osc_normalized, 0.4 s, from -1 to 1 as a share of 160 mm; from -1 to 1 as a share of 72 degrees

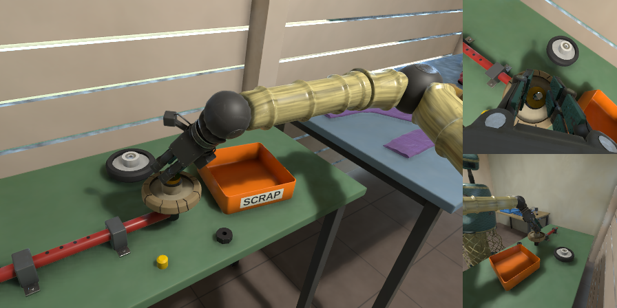R 797 -201 160, 62 2 -79, 3 -100 0, 35. Camera 347 275 628, 43 -72 -54, -82 -56 9

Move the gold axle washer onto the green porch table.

[-0.029, 0.005, 0.328, -0.002, -0.002, 0.000, 0.55]
